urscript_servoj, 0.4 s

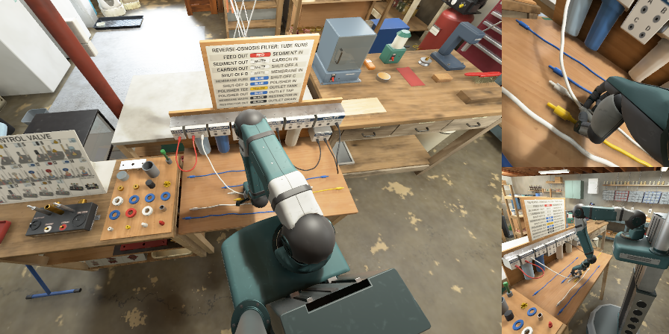R joints -4 80 122 -61 19, 421 51 4, 4 20 -98, 98 -19 0, 3, tips 18 33 105, 19 58 107, 7 43 72. Torso joints 843. Base. Head -18 58. Camera 5 152 980, 50 -16 -85, -31 -95 0
servoj([-0.0709, 1.4038, 2.1332, -1.0694, 0.3304])
rq_move(247)
set_thumb([0.018, 0.033, 0.105])
set_index([0.019, 0.058, 0.107])
set_middle([0.007, 0.043, 0.072])
set_torso([0.843])
set_base([0.000, 0.000, 0.0000])
set_head([-0.3143, 1.0174])

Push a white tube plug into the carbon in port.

rq_move(254)
set_thumb([0.018, 0.041, 0.102])
set_index([0.019, 0.051, 0.104])
set_middle([0.007, 0.043, 0.068])
set_base([0.000, 0.000, 0.0001])
